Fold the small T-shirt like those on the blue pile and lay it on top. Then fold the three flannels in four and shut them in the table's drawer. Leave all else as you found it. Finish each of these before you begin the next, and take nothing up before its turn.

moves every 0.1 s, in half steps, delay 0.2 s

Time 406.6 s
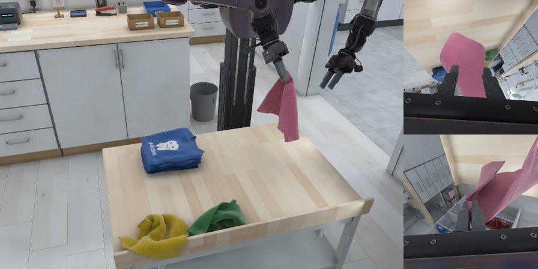C535 R576647549536578450483559579003e480574573 L622668576443563447535460415040e691598679

R492484506493502510500 L493516517499502510500
R493488504494502507500e522476503 L494512513498502508500
R495492503496502505500e518476503 L496506507
Re508488502 L496502505499500502500
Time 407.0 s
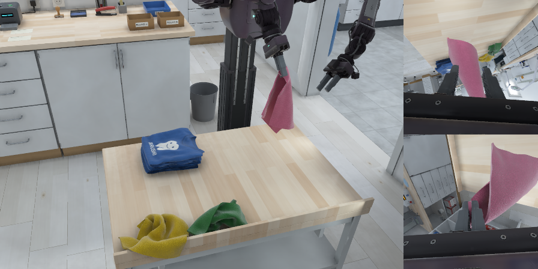C535 R575644550528578445479561576003e485570573 L621672580437558448536462415040e690599680

hold
hold
hold
hold
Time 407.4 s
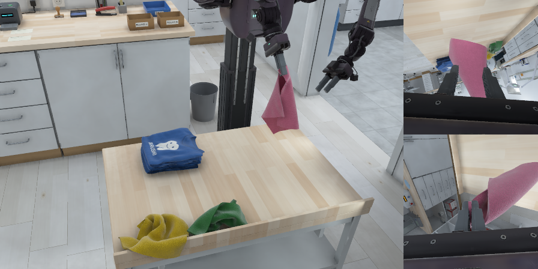C535 R574643550526578443478562575003e488567573 L621674580435556448537462415040e690599681

R497498503 L498498501
R495498503
L496498501
hold
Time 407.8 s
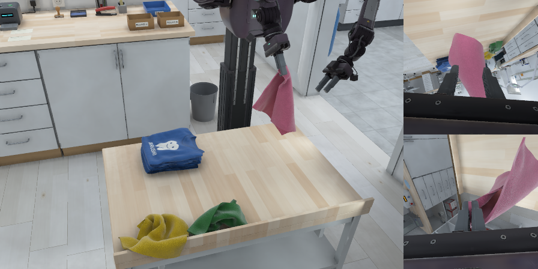C535 R574643550526578444478562576003e487567573 L621673580435556448537462415040e690599681

hold
hold
hold
hold
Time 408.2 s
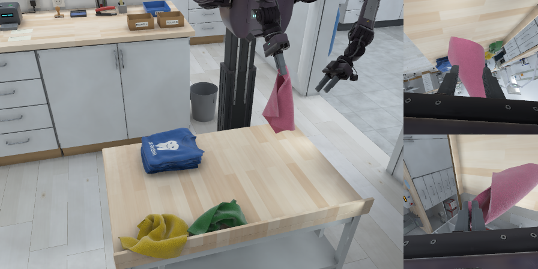C535 R574643550526578443478562575003e487567573 L621673580435556448537462415040e690599680

hold
hold
hold
hold
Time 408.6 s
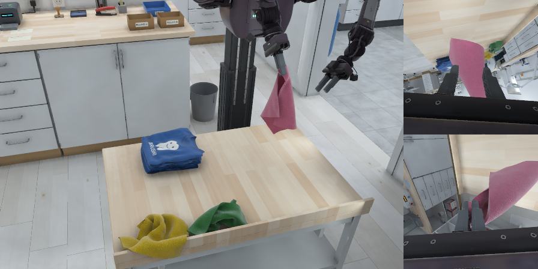C535 R574643550526578443478562575003e487567573 L621673580435556448537462415040e690599680

hold
hold
hold
hold
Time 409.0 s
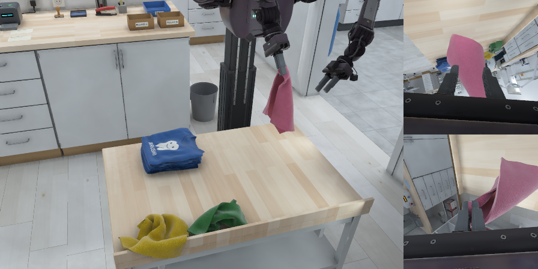C535 R574643550526578443478562576003e487567573 L621673580435556448537462415040e690599680

hold
hold
hold
hold
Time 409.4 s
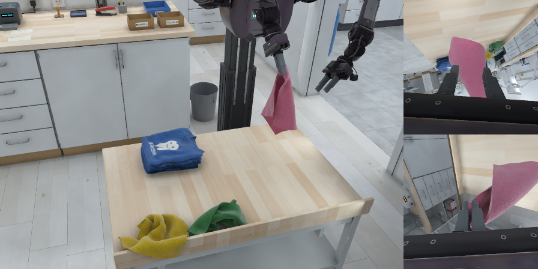C535 R574643550526578443478562576003e487567573 L621673580435556448537462415040e690599680

hold
hold
hold
hold
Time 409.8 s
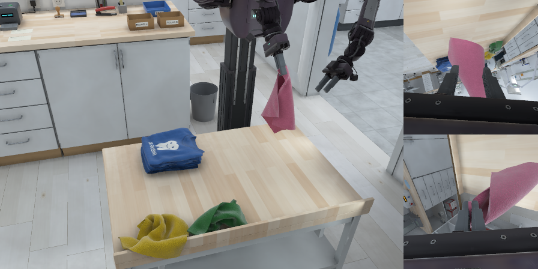C535 R574643550526578443478562576003e487567573 L621673580435556448537462415040e690599680

hold
hold
hold
hold
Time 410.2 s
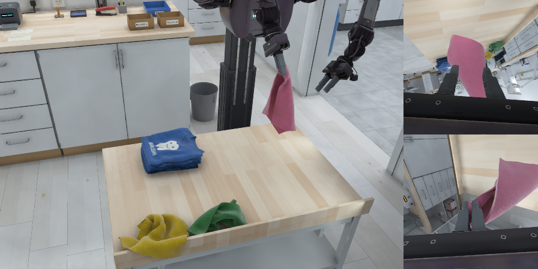C535 R574643550526578443478562576003e487567573 L621673580435556448537462415040e690599680

hold
hold
hold
hold
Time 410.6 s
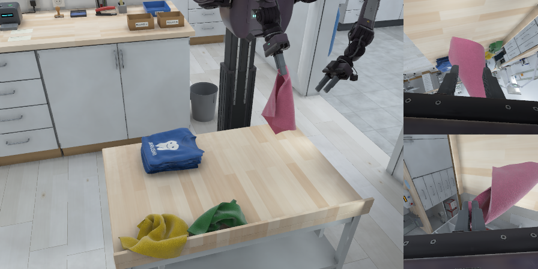C535 R574643550526578443478562576003e487567573 L621673580435556448537462415040e690599680

hold
hold
hold
hold
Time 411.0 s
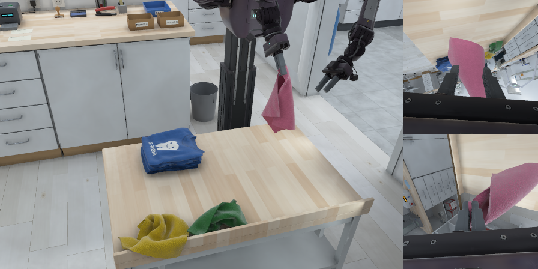C535 R574643550526578443478562576003e487567573 L621673580435556448537462415040e690599680

hold
hold
hold
hold
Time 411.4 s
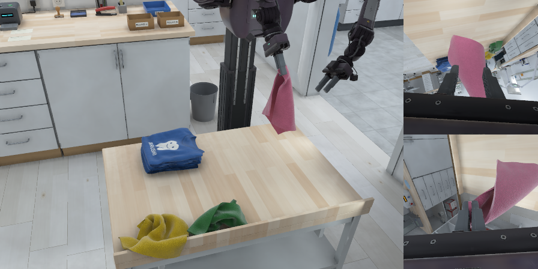C535 R574643550526578443478562576003e487567573 L621673580435556448537462415040e690599680

hold
hold
hold
hold
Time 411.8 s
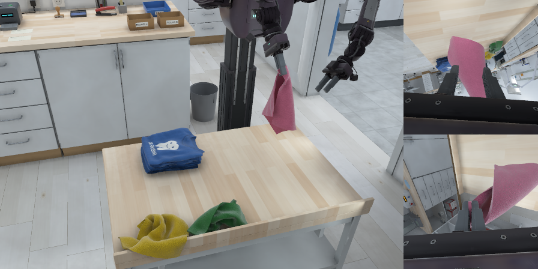C535 R574643550526578443478562576003e487567573 L621673580435556448537462415040e690599680

hold
hold
hold
hold
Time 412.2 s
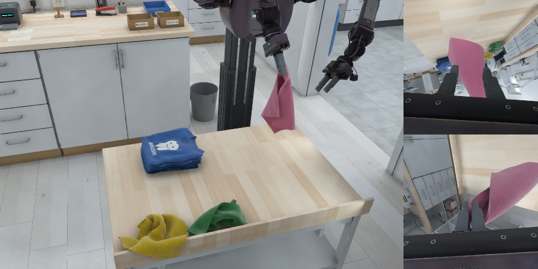C535 R574643550526578443478562576003e487567573 L621673580435556448537462415040e690599680

hold
hold
hold
hold
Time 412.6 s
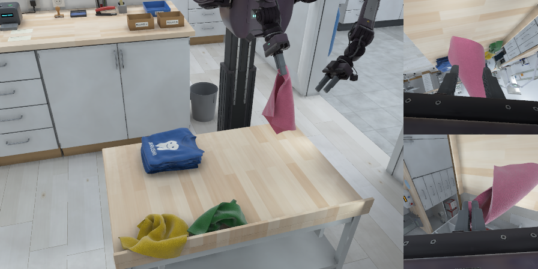C535 R574643550526578443478562576003e487567573 L621673580435556448537462415040e690599680

hold
hold
R496500501499500502500e504494501
R494500500501500504500e509484505
